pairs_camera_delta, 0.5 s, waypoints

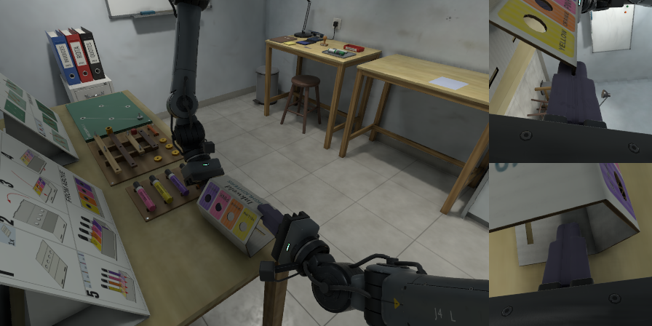R -75 112 721, 35 92 -20, -75 14 -65, 0. L 43 102 599, -52 -44 74, 23 -90 -37, 2. Base. Camera 1332, -1 -81 -58

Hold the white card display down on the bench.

R: position x=+1 y=+3 z=+4 rotation rx=+0.8 ry=-0.1 rz=+0.3 | L: position x=+14 y=+23 z=+29 rotation rx=-31.6 ry=-19.0 rz=+28.2 grip=-2 | base forward=+0 left=+0 turn_left=+0.0
